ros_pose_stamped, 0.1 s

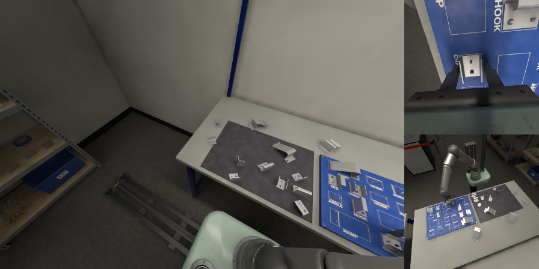R 342 -431 32, 0 0 -100, 100 -1 0, 51. Base. Camera 0 186 660, 56 30 -77, 47 -88 0
pose: {position: {x: 0.3419, y: -0.4312, z: 0.0320}, orientation: {x: -0.712, y: -0.702, z: -0.001, w: 0.002}}
gripper: {position: 0.0509}
base: {forward: 0.0000, left: 0.0000, turn_left: 0.000}

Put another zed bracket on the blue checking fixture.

pose: {position: {x: 0.3419, y: -0.4312, z: 0.0340}, orientation: {x: -0.712, y: -0.702, z: -0.001, w: 0.001}}
